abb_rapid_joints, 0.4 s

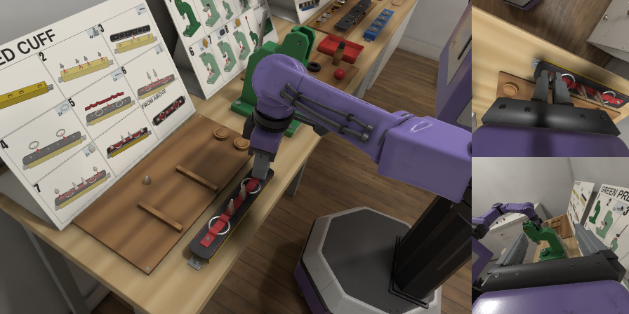R joints 126 39 35 88 61 -73 96, 563 -84 276, 2 100 -7, 98 -3 -22, 94. L joints 145 80 25 120 64 91 -166, 413 370 50, 0 0 -100, -11 99 0, 14. Torso joints 686. Camera 303 857 574, 23 -67 -71, -91 -41 10
T_ROB_R: MoveAbsJ [125.9,39.0,35.4,87.9,61.3,-72.9,96.0], vmax, fine, tool0;
T_ROB_R: g_MoveTo 94.0;
T_ROB_L: MoveAbsJ [144.6,80.4,24.7,119.9,64.2,91.2,-166.3], vmax, fine, tool0;
T_ROB_L: g_MoveTo 14.0;
Set_torso [686.3];

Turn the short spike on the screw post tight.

T_ROB_L: MoveAbsJ [144.6,80.3,24.7,119.8,64.3,91.1,-167.1], vmax, fine, tool0;
T_ROB_L: g_MoveTo 29.0;
